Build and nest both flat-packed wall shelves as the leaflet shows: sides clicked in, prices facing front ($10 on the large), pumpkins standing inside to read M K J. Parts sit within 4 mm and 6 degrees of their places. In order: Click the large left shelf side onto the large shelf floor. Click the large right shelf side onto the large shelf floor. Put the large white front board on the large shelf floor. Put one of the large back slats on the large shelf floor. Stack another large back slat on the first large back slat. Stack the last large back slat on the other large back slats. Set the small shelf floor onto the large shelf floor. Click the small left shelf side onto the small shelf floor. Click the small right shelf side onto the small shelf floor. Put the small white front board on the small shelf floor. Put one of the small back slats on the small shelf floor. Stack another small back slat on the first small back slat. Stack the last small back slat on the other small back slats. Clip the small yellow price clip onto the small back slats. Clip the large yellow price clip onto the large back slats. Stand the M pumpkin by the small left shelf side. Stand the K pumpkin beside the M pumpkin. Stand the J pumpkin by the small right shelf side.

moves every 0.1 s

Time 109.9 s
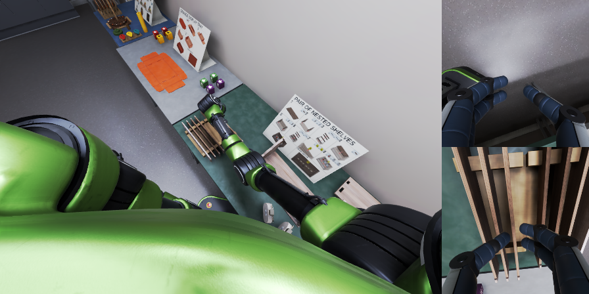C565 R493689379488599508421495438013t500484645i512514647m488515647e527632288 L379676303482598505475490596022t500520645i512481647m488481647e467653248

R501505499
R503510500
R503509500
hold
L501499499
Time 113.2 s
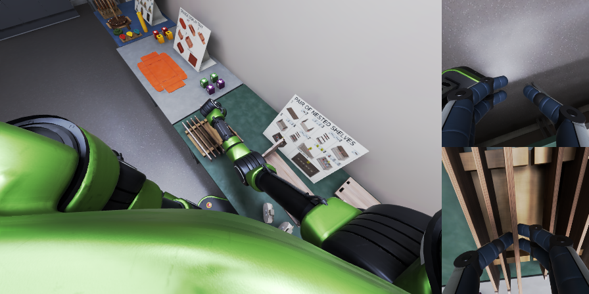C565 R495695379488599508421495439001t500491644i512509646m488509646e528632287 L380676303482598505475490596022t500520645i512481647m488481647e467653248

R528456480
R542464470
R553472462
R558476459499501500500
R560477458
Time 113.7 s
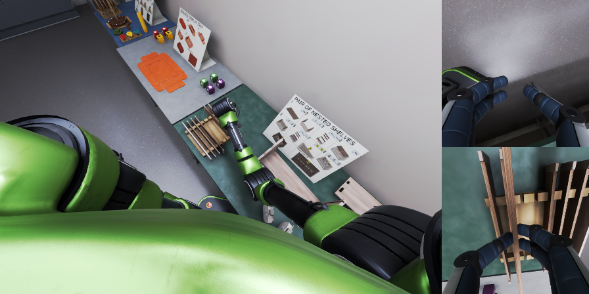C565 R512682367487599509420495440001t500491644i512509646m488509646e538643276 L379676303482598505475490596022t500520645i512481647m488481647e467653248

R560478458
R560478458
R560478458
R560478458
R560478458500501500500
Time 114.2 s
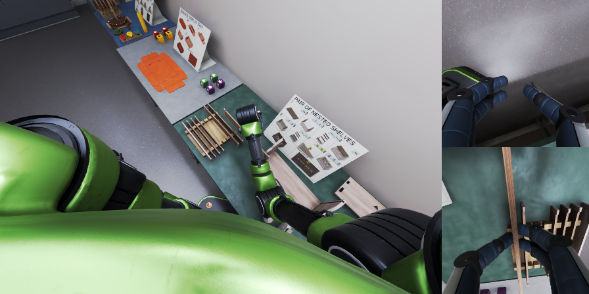C565 R535673351487599508420495440001t500491644i512509646m488509646e549651261 L379676303482598505475490596022t500520645i512481647m488481647e467653249

R560478458
R560478458
R559478458
R559478458
R559478458499501500500
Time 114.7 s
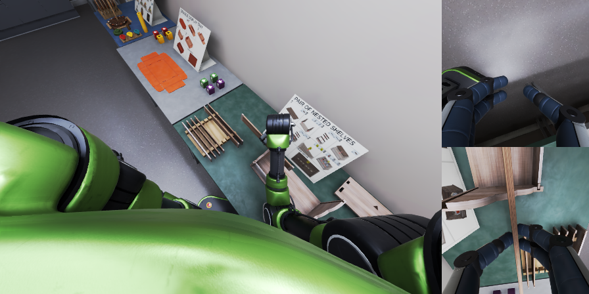C565 R559664334487599509420495441001t500491644i512509646m488509646e556654248 L379676303482598505475490596022t500520645i512481647m488481647e467653249

R559478459
R559478459
R559478459
R559478458
R559478458
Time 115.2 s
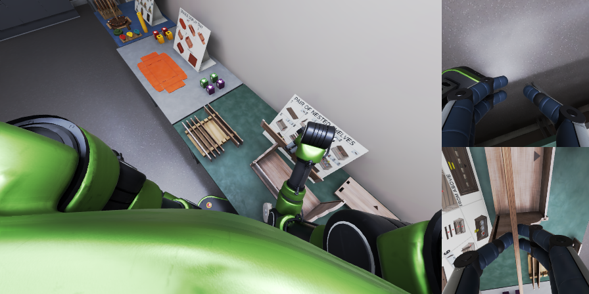C565 R583655318486599508419494441001t500491644i512509646m488509646e558655241 L379676303482598505475490596022t500520645i512481647m488481647e466653249

R558478458
R558479459499501499500
R555487461
R549498466
R534514476
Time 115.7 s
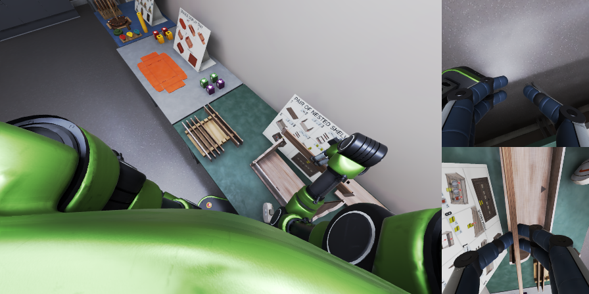C565 R605650303486599508419494442001t500491644i512509646m488509646e561655240 L379676303482598505475490596022t500520645i512481647m488481647e466653249

R518524486
R507521494
R501513497
hold
hold
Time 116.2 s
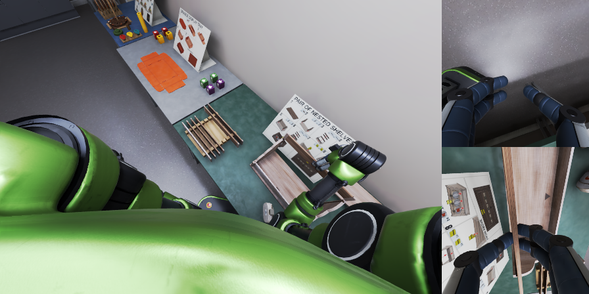C565 R608656301487599508419494442001t500491644i512509646m488509646e559655236 L379676303482598505475490596022t500520645i512481647m488481647e466653249

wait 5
R499499500
hold
hold
hold
R501504498499502502500
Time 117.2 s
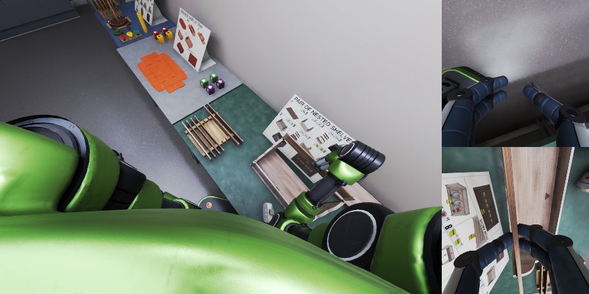C565 R607657301487599508419494442001t500491644i512509646m488509646e558655236 L379676303482598505475490596022t500520645i512481647m488481647e466653249

R502507498497503504500
R502507498497503504500
Rt500517492i500483492m500485493
hold
R500500499
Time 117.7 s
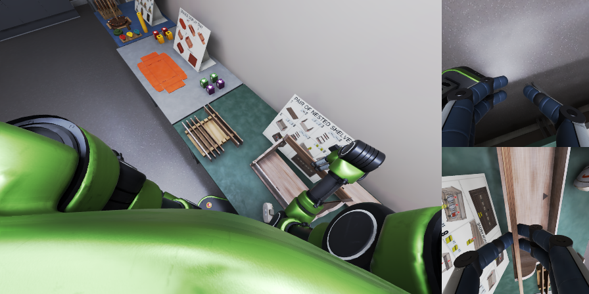C565 R608659301483598505417489445001t500490644i512508646m488509646e559655237 L379676303482598505475490596022t500520645i512481647m488481647e466653249

hold
hold
R500503499
R500506499
R499509499
R499509499
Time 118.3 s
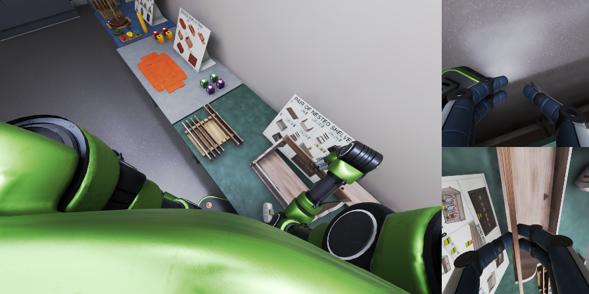C565 R608661301483598505417489445001t500490644i512508646m488509646e559655236 L379676303482598505475490596022t500520645i512481647m488481647e466653249

R499507499
hold
hold
hold
hold
R500510499
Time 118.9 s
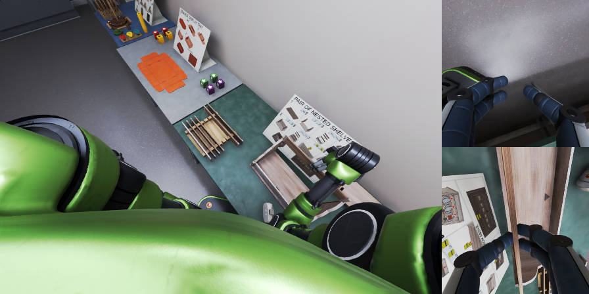C565 R608662301483598505417489445001t500490644i512508646m488509646e558656235 L379676303482598505475490596022t500520645i512481647m488481647e466653249

R500521499
R500532499
R500538499
R500540499
R499541499
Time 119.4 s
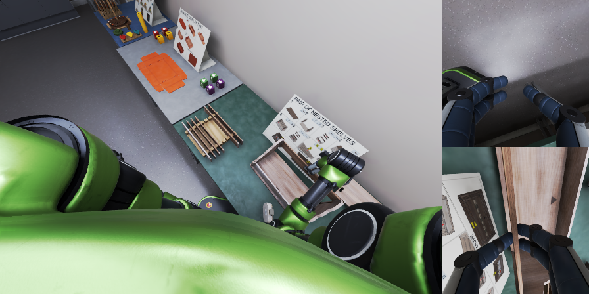C565 R608676301483598505417489445001t500490644i512508646m488509646e553655229 L379676303482598505475490596022t500520645i512481647m488481647e466653249

R499541499500500500500
R500541499
R500541499
R500540499
R500537499
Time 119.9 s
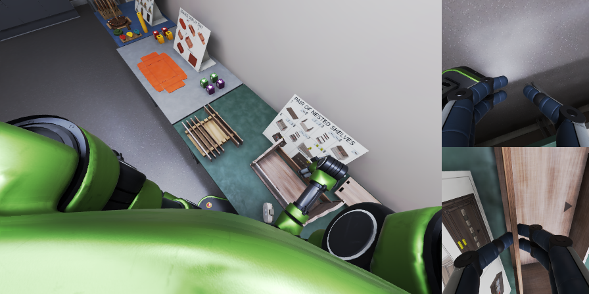C565 R608692301483598505418488445001t500490644i512508646m488509646e549655225 L379676303482598505475490596022t500520645i512481647m488481647e466653249

R499532499
R499525499
R499518499
R500511499
R500505499
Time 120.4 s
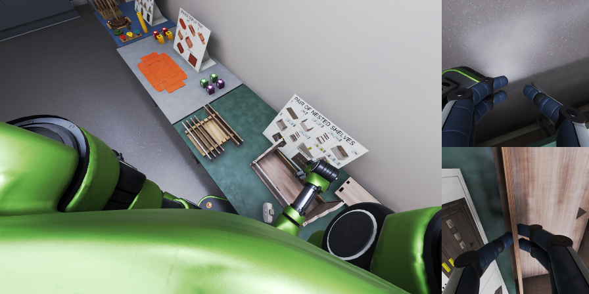C565 R608701301483598505417488445001t500490644i512508646m488509646e548655223 L379676303482598505475490596022t500520645i512481647m488481647e466653249

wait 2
Rt500513495i500487494m500488495
Rt500504498i500495498m500496498
Rt500499500i500501500m500501500
Rt500498500i500502500m500502500
Rt500497500i500503500m500503500
hold
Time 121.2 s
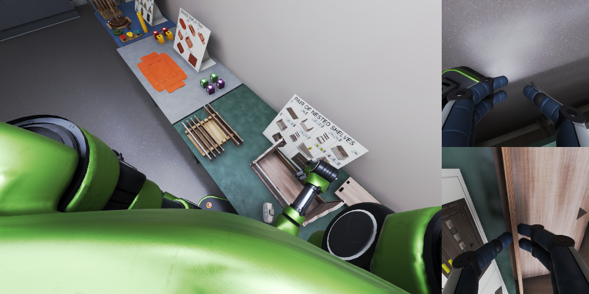C565 R608701301483598505417489445007t500487645i512511646m488512646e548655223 L379676303482598505475490596022t500520645i512481647m488481647e466653249

hold
Rt500499500i500503500m500502500
Rt500499500
Rt500498500m500502500
Rt500498501
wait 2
R500487499
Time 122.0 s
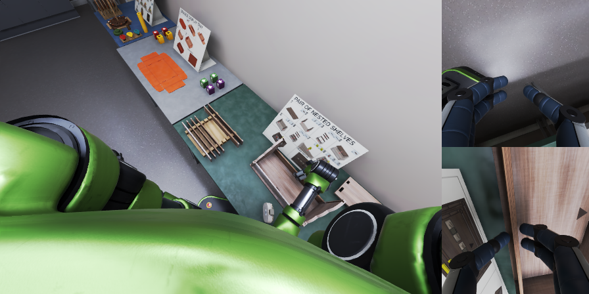C565 R608701301483598505417489445014t500484646i512515646m488515646e548655223 L379676303482598505475490596022t500520645i512481647m488481647e466653249

R498474500
R487461505499499501500
R474455511497497502500
R459456518495496502500
R449460522495495503500
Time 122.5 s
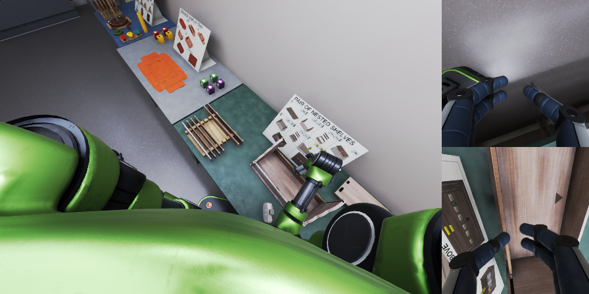C565 R599686305482598501419486443014t500484646i512515646m488515646e550655225 L379676303482598505475490596022t500520645i512481647m488481647e466653249

R442465524495496503500
R439468525495497503500
R437472526495498503500
R436476528496498503500
R436482532497499503500
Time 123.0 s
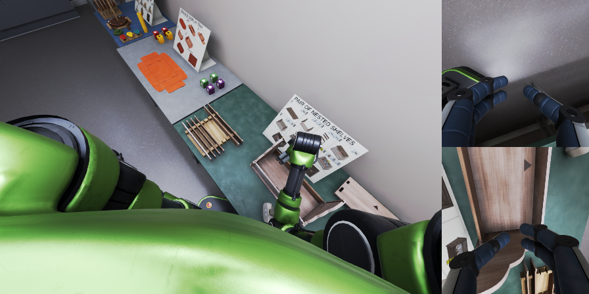C565 R575675315479598494422480441014t500484646i512515646m488515646e556656232 L379676303482598505475490596022t500520645i512481647m488481647e466653249

R437488537
R439495541
R441500544
R444505546501501501500
R445508548502501501500
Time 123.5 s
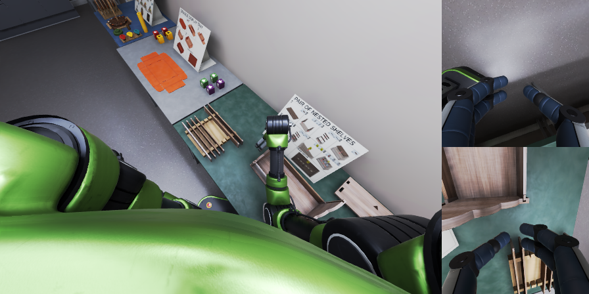C565 R551674332478597493422478441014t500484646i512515646m488515646e556654247 L379676303482598505475490596022t500520645i512481647m488481647e467653249

R447511549503502500500
R448513550
R449514550504502499500
R449515550504502498500
R449516549505503497500
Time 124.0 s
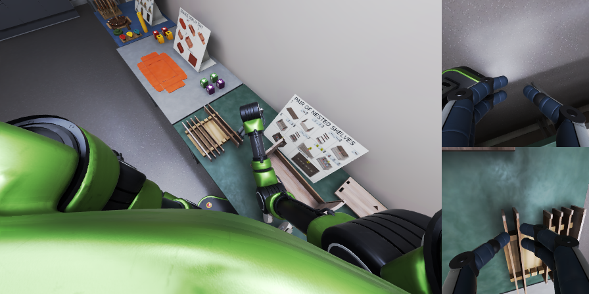C565 R530679353480598497420482442014t500484646i512515646m488515646e549650264 L379676303482598505475490596022t500520645i512481647m488481647e467653248

R450516549506503496500
R451516550506502495500
R452517551507501495500
R453518551506499496500
R454519549506498497500
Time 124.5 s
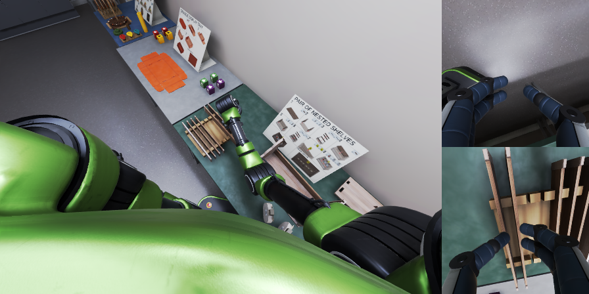C565 R511687374486599504419491443014t500484646i512515646m488515646e538641280 L379676303482598505475490596022t500520645i512481647m488481647e467653248

R460518541505496498500
R467515532504496499500
R479510519
R490505509502498500500
hold
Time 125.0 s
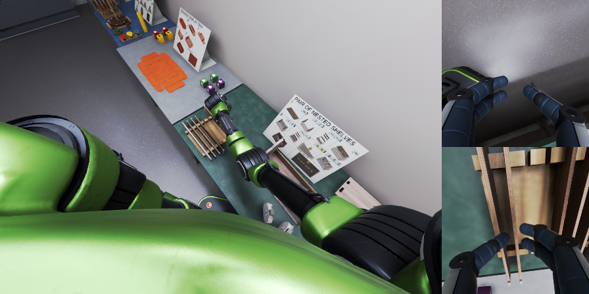C565 R500692384488599507421495439014t500484646i512515646m488515646e530630291 L380676303482598505475490596022t500520645i512481647m488481647e467653248

hold
hold
R501499499
hold
hold
R502499499
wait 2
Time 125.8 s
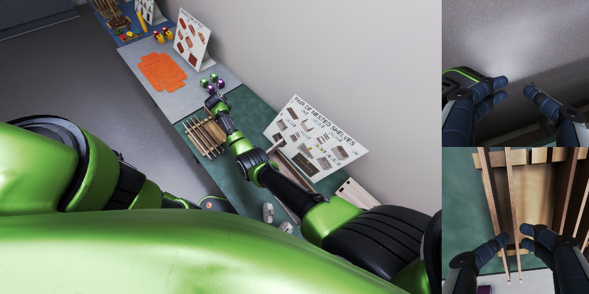C565 R500692385488599508421495439014t500484646i512515646m488515646e530630291 L379676303482598505475490596022t500520645i512481647m488481647e467653248

hold
R500508498
R499516497
R498522497
R498522497
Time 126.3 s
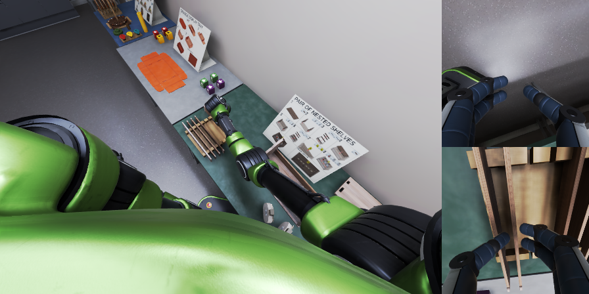C565 R500697384488599508421495439014t500484646i512515646m488515646e529630291 L379676303482598505475490596022t500520645i512481647m488481647e467653248

R499521498
R500520498t500504500i500496500m500497500
R501514499t500505500m500496500
R502507499t500505500i500495500
Rt500505500i500495500m500496500
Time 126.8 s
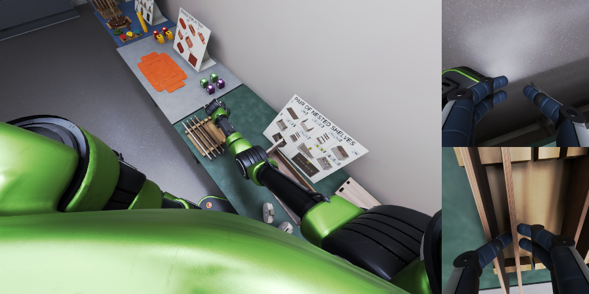C565 R500703384488599508421495439006t500488646i512511647m488511646e529629292 L379676303482598505475490596022t500520645i512481647m488481647e467653248

Rt500499500i500495500m500496501
Rt500499500i500500499
Rt500506497i500496498m500498498
Rt500515493i500491496m500493496
Rt500522489i500485493m500488493
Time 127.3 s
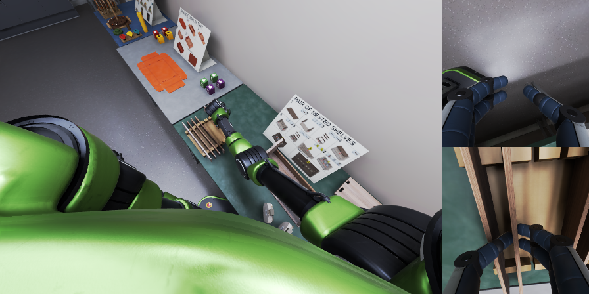C565 R500703384488599508421495439002t500490645i512509646m488510646e529629292 L380676303482598505475490596022t500520645i512481647m488481647e467653248

Ri500484493m500485493
hold
R500492499
R501481499
R501465499
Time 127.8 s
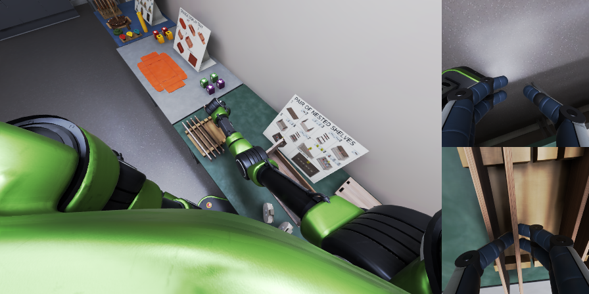C565 R500700384488599508421495439001t500491644i512509646m488510646e529629292 L380676303482598505475490596022t500520645i512481647m488481647e467653248

R502451498
R510445491
R524447480500501500500
R539457469
R550467461
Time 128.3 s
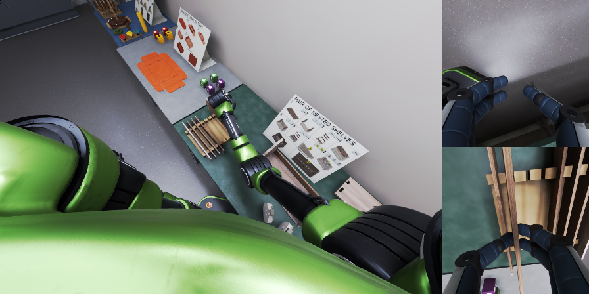C565 R507681378487599509421495439001t500491644i512509646m488510646e534636285 L380676303482598505475490596022t500520645i512481647m488481647e467653248

R556475456
R558479454
R559481453
R559481454500501500500
R559481454
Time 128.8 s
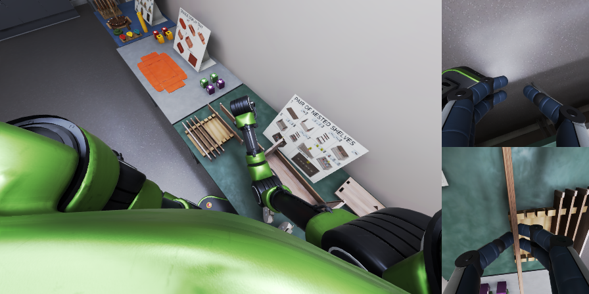C565 R530672361487599509420495440001t500491644i512509646m488510646e545647270 L379676303482598505475490596022t500520645i512481647m488481647e467653248

R559481454499501500500
R559481454t500518491i500483492m500484492
R558482454
R558482454
R558482454499501500500
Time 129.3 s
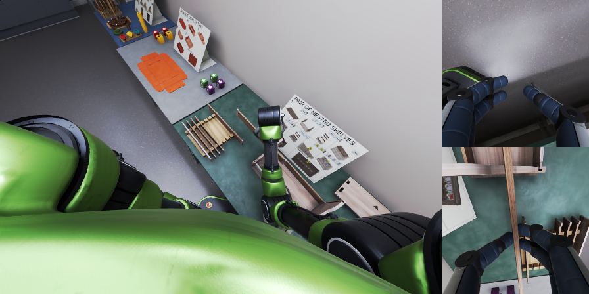C565 R553665343487599509420494440001t500491644i512509646m488509646e554653255 L379676303482598505475490596022t500520645i512481647m488481647e467653249

R559481454
R558481454
R558481454
R558481454
R558481454500501499500
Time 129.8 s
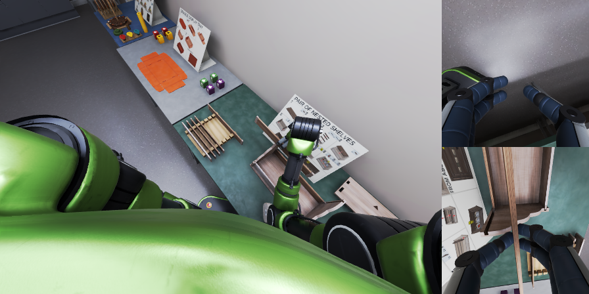C565 R576657325486599509419494441001t500491644i512509646m488509646e558655244 L379676303482598505475490596022t500520645i512481647m488481647e466653249

R558481454
R557481454
R557481454
R555486456499501500500
R552495459
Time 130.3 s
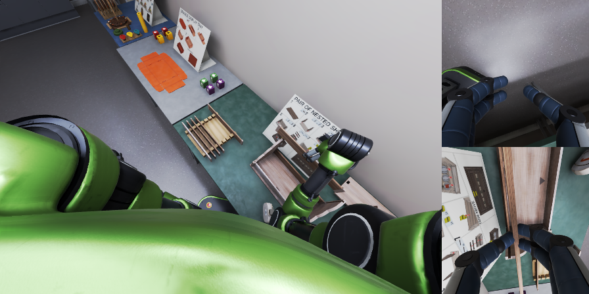C565 R599651307486599509419494442001t500491644i512509646m488509646e560655240 L379676303482598505475490596022t500520645i512481647m488481647e466653249

R541508467
R526521479
R511524490
R503518496
hold
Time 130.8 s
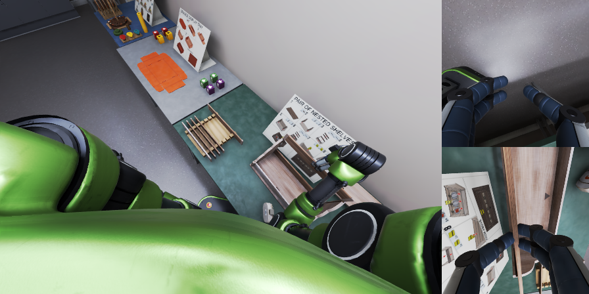C565 R608657301486599508419493442001t500491644i512509646m488509646e558655235 L379676303482598505475490596022t500520645i512481647m488481647e466653249

hold
Rt500517492m500484492
hold
hold
hold
R499500499
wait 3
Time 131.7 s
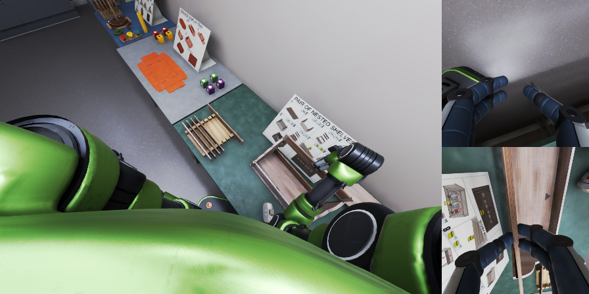C565 R607658301487599508419494442001t500491644i512509646m488509646e558656235 L379676303482598505475490596022t500520645i512481647m488481647e466653249

R500500500499501501500
R501500501497503502500
hold
R501499501
hold
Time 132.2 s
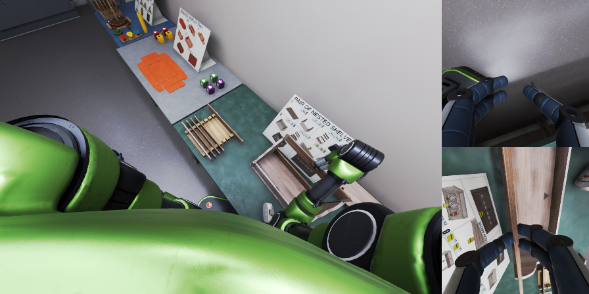C565 R608658301485599506417491445001t500491644i512509646m488509646e559655236 L379676303482598505475490596022t500520645i512481647m488481647e466653249

hold
hold
R500503499
R500506499
R500509499
R500509498
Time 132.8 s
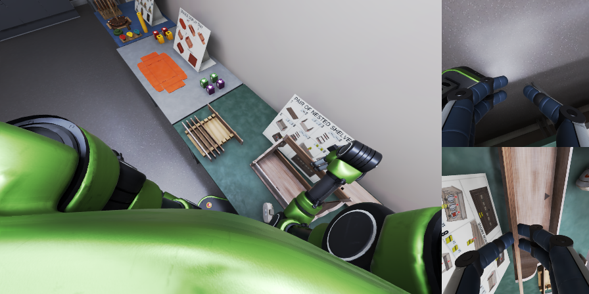C565 R608660301485599506417491445001t500491644i512509646m488509646e558655236 L379676303482598505475490596022t500520645i512481647m488481647e466653249

R500507498
hold
hold
hold
hold
R499510500
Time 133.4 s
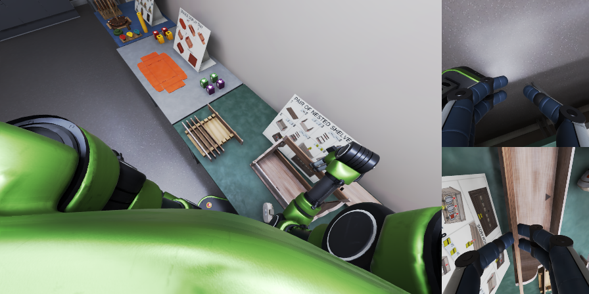C565 R608662301485599506417491445001t500491644i512509646m488509646e557656234 L379676303482598505475490596022t500520645i512481647m488481647e466653249

R499521500
R499532499
R500537499
R500539499500500500500i500482491m500483491
R500539499
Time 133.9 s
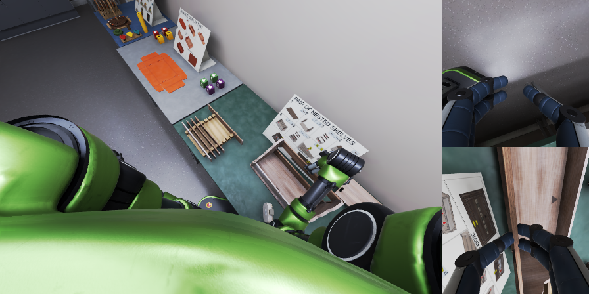C565 R608675301485599505417490445001t500491645i512509646m488509646e553655229 L379676303482598505475490596022t500520645i512481647m488481647e466653249

R499536499
R500531499500500500500
R499524499
R500518499
R500511499
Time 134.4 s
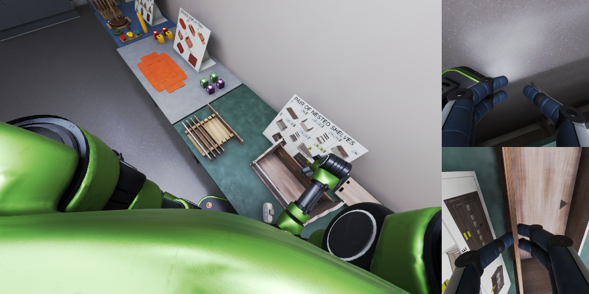C565 R608686301485599505417490445001t500491645i512509646m488509646e550655225 L379676303482598505475490596022t500520645i512481647m488481647e466653249

hold
hold
Rt500516493
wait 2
Rt500509496i500491496m500491496
Rt500501500i500500501m500500501
Rt500499500i500502500m500502500
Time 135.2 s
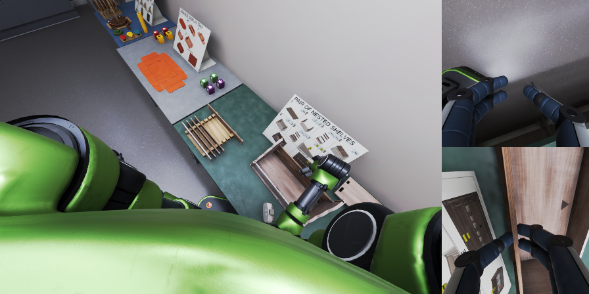C565 R608687301485599505417490445003t500490645i512510647m488510646e550655225 L379676303482598505475490596022t500520645i512481647m488481647e466653249

Rt500497500i500502500m500502500
Rt500497499i500503499m500503499
hold
Rt500498500
Rt500498501i500502501m500501501
Rt500498501m500501501
hold
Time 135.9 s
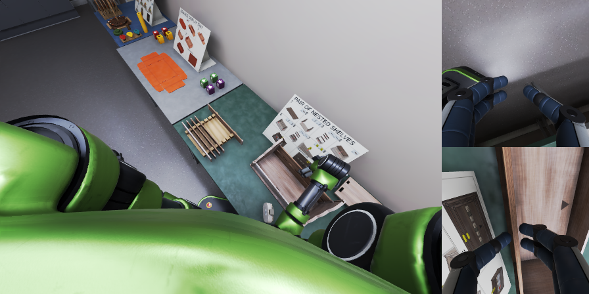C565 R608687301485599505417490445013t500485645i512515647m488514646e550655225 L379676303482598505475490596022t500520645i512481647m488481647e466653249

Rt500499500
hold
Rt500499500m500501500
hold
R500498500
R500487500
R498475501
R490463509499500500500
R480457520498499501500
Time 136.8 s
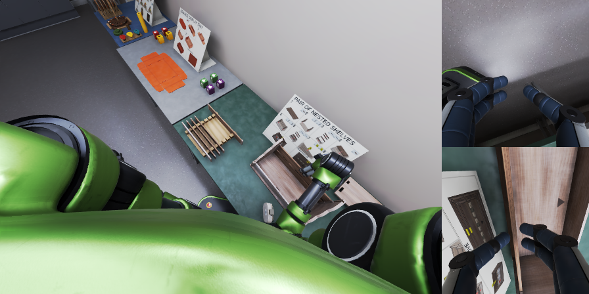C565 R607681302485599505417490445014t500484645i512515647m488515647e551655227 L379676303482598505475490596022t500520645i512481647m488481647e466653249

R469459531498499502500
R460463539498499503500
R453470543498499504500
R450474545498499504500
R448480546498499504500
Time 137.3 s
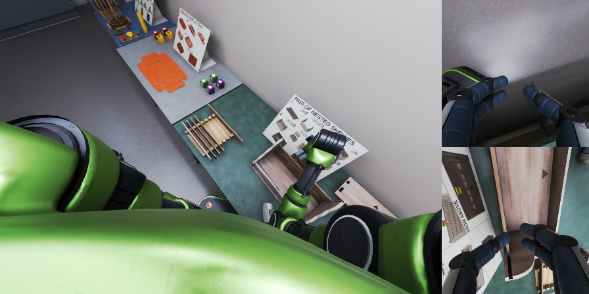C565 R592667317482598502418486444014t500484645i512515647m488515647e559655239 L379676303482598505475490596022t500520645i512481647m488481647e466653249

R448484547497500504500
R448490548497500504500
R448495549497499504500
R448501550498499504500
R449506551498499503500
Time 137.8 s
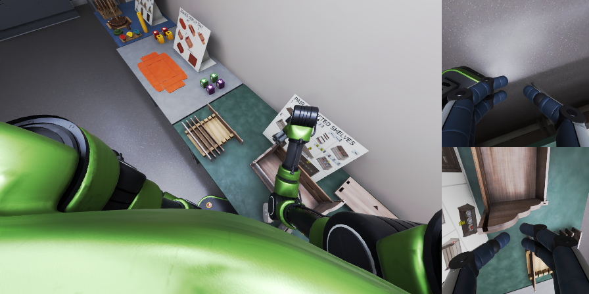C565 R571663337477597497420480444014t500484645i512515647m488515647e560652257 L379676303482598505475490596022t500520645i512481647m488481647e467653249

R450511550498499502500
R450515549
R450519547
R450521546502500500500
R449523544504500499500
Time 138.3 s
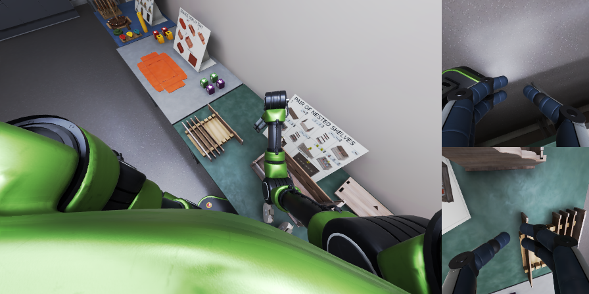C565 R551669357476597495421477444014t500484645i512515647m488515647e554647271 L379676303482598505475490596022t500520645i512481647m488481647e467653248

R448524543506500498500
R447524541507500497500
R447524541508501496500
R447524540508501496500
R447525540508500495500
